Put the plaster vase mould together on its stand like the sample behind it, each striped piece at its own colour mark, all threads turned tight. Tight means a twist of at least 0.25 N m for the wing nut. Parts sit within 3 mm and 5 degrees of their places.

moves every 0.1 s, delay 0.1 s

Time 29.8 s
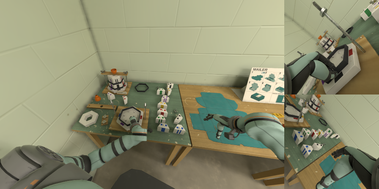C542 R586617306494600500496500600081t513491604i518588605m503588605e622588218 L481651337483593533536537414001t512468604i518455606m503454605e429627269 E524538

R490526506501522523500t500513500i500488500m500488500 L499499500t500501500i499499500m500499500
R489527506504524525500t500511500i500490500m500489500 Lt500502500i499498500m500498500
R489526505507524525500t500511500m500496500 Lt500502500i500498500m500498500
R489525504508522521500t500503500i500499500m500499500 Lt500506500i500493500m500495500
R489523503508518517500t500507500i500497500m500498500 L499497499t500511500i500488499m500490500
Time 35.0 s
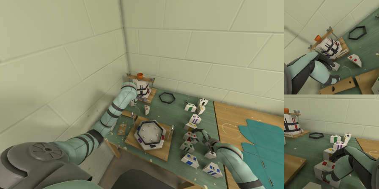C542 R576651312445577534553500585039t513514605i518565606m504565605e597618203 L488617355500600500493500400027t513481604i518441606m503441605e438616294 E524538

R500507500t500504500i500494500m500495500
Rt500501500i500494500m500500499
Rt500504499i500497499m500498499
Rt500514497i500492498m500496499
Rt501523494i499487496m500492498
Rt502525493i499485496m500492498
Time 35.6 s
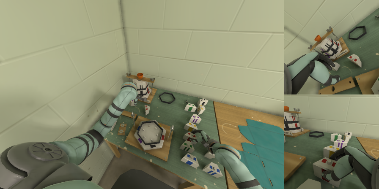C542 R576653312445577534552500585032t513516604i518560605m504562605e597618204 L488617355500600500493500400027t513481604i518441606m503441605e438616294 E524538

R500497499t502525493i499484496m500491498
R500487500500498500500
R499473501500495500500
R496459506500486500500i500484495
R490450513500476500500
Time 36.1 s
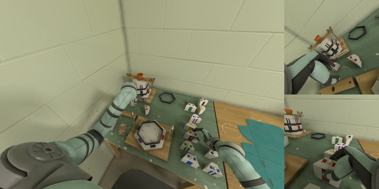C542 R575646312443577530547500588031t513517604i517559605m503561605e600616204 L488617355500600500493500400027t513481604i518441606m503441605e438616294 E524538

R482457524500470500500
R475468534500467500500e508469562
R471479539500466500500e487479569
R467487539500466501500
R461490532501466501500
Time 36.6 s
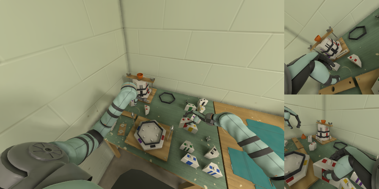C542 R563630328436577492489501599031t513516604i517559605m503561605e609599232 L488617355500600500493500400027t513481604i518441606m503441605e438616294 E524538

R456491522501466500500
R454492505501467500500
R453493488501467500500
R456494474500467499500
R460494466500469499500
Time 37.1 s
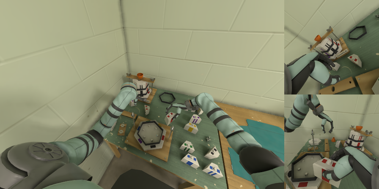C543 R539626331453576455430499572031t513516604i517559605m503561605e588590261 L488617355500600500493500400027t513481604i518441606m503441605e438616293 E524538

R465496465500475500500
R471499469500481500500
R481502478500488500500
R489504486499495500500
R494503492499498500500
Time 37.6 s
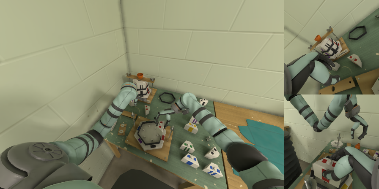C542 R524627316474577442409500541031t513516604i517559605m503561605e580591264 L488617355500600500493500400027t513481604i518441606m503441605e438616294 E524538

R498501496
hold
hold
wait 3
R501498498
hold
